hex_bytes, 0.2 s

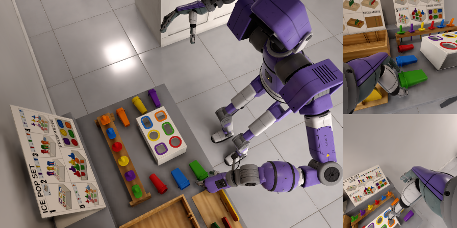R 49 779 702, -32 68 -66, -91 -2 41, 96, tips 15 -12 123, 21 106 124, 4 106 125, -13 107 122. L 183 1199 290, -25 89 39, 85 0 53, 38, tips 15 -10 125, 15 -83 125, 6 -44 74, -10 -40 66. Base. Camera 1234, 3 90 44, 100 -3 0

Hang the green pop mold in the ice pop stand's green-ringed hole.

8008008008008008000008008008008008008008008008008008008007E17FA8318008008009A9800800800800800800800800800800800800800800800
